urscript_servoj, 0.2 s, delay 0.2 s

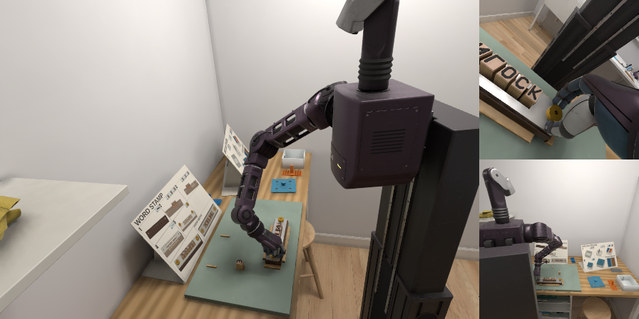R joints 53 31 -110 79 101 -63 -122, 291 -123 64, 0 0 -100, -96 28 0, 28, tips 13 19 104, 20 60 105, 5 60 105, -8 34 55, -18 33 50. Torso joints 887. Base. Camera 324 617 835, 6 -89 -45, -99 -1 -11
servoj([0.9334, 0.5388, -1.9263, 1.3766, 1.7591, -1.0952, -2.1350])
rq_move(165)
set_thumb([0.013, 0.019, 0.104])
set_index([0.020, 0.060, 0.105])
set_middle([0.005, 0.060, 0.105])
set_ring([-0.008, 0.034, 0.055])
set_little([-0.018, 0.033, 0.050])
set_torso([0.887])
set_base([0.000, 0.000, 0.0000])

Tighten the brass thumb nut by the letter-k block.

servoj([0.9168, 0.5667, -1.9006, 1.3793, 1.7802, -1.0607, -2.0947])
rq_move(204)
set_thumb([0.013, 0.024, 0.104])
set_index([0.020, 0.055, 0.106])
set_middle([0.005, 0.053, 0.105])
set_ring([-0.008, 0.034, 0.054])
